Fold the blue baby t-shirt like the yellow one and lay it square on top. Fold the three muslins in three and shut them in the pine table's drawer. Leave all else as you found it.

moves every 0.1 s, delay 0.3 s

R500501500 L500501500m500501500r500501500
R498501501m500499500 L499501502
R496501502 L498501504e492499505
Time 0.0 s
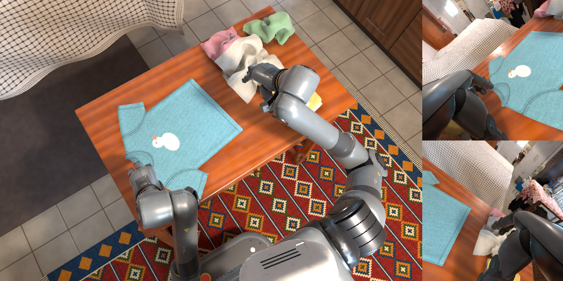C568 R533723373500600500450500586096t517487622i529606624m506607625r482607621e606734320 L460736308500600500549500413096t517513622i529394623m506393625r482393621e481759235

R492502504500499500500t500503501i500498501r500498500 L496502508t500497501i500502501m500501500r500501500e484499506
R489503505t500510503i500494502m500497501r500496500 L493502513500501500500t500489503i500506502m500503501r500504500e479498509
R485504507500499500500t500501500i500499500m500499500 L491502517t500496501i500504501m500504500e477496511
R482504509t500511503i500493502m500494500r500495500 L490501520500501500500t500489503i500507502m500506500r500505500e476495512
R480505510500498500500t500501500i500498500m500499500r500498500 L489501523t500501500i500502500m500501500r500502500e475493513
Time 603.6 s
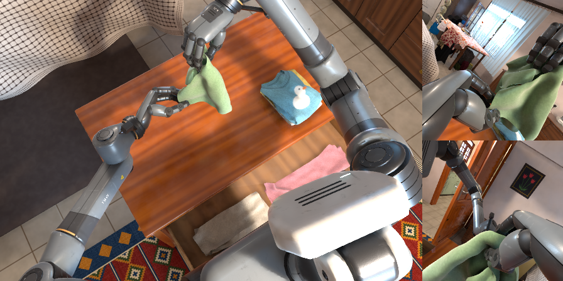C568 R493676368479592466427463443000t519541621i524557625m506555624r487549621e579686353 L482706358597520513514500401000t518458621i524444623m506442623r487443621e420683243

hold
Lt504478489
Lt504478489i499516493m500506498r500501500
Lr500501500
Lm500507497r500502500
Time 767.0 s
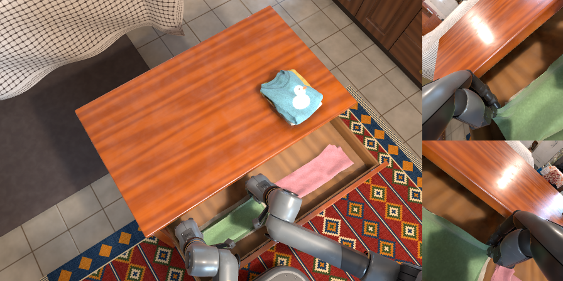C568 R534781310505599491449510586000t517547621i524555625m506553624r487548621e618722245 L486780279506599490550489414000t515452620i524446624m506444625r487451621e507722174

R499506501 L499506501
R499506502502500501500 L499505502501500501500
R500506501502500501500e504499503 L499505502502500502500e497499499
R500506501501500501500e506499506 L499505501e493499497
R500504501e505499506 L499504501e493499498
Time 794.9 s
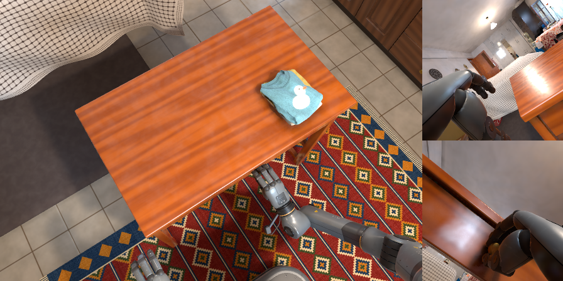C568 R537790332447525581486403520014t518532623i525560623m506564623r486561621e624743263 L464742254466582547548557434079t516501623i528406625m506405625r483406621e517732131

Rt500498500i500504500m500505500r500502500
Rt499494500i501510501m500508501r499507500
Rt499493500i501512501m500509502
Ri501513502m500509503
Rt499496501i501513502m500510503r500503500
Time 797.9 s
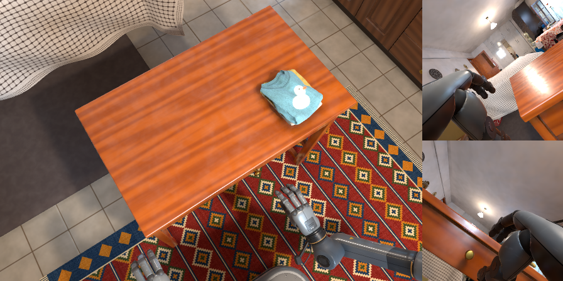C568 R557782308449542575477409535062t516508624i527586625m506586625r484587621e654733248 L464742254466582547548558434079t516501623i528406625m506405625r483406621e517732131

R512486488495501497500m500504500
R512485488496501497500t500495500i500505500m500505500r500505500
R512484489496502497500t500496500i500504500m500504500r500504500
R512483489495502497500t500496500i500504500m500504500r500504500
R511483489496501497500t500496500i500504500m500504500r500504500
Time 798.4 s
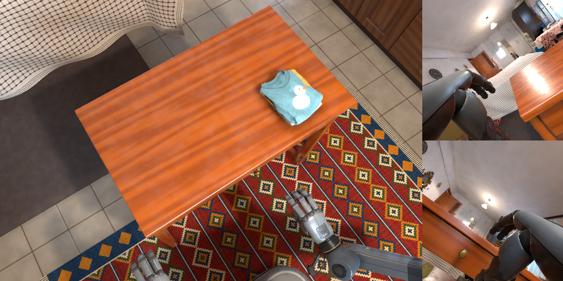C568 R564774301454552572473415545077t517500624i528593625m506593625r483593621e665725242 L464742254466582547548558434079t516501623i528406625m506405625r483406621e517732132

R510486491497501498500
R508489493497501498500i500502500m500502500
R506492495498501499500
R504495497499501499500
R502498499
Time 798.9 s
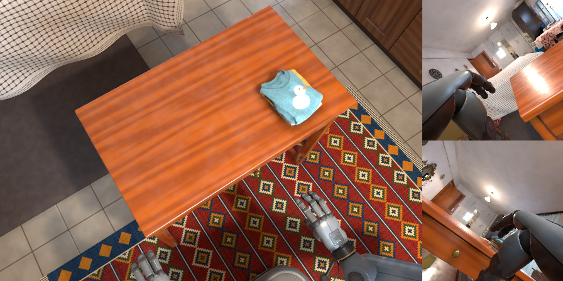C568 R570765295459560568469420552089t517494624i528599625m506599625r483599622e673715237 L464742254466582547548558434079t516501623i528406625m506405625r483406621e517732131

hold
hold
hold
hold
hold
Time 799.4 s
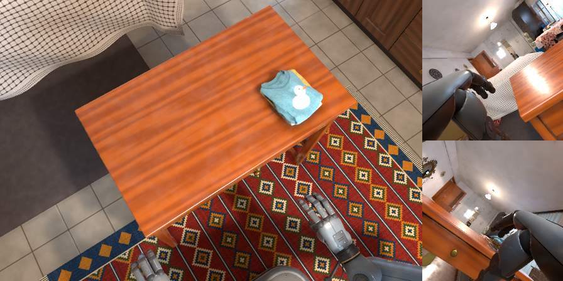C568 R571763294460562567469422554089t517494624i528600625m506599625r483599622e675711236 L464742254466582547548558434079t516501623i528406625m506405625r483406621e517732132

hold
hold
hold
hold
hold
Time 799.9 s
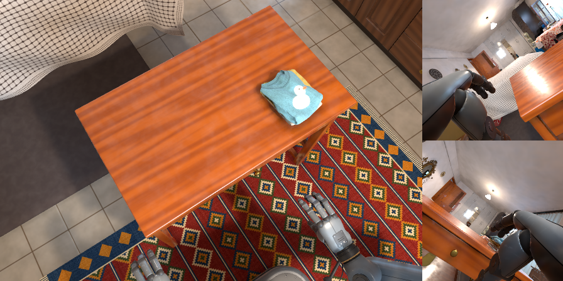C568 R571763294460562568469422554089t517494624i528600625m506599625r483599622e675711236 L464742254466582547548558434079t516501623i528406625m506405625r483406621e517732131

done
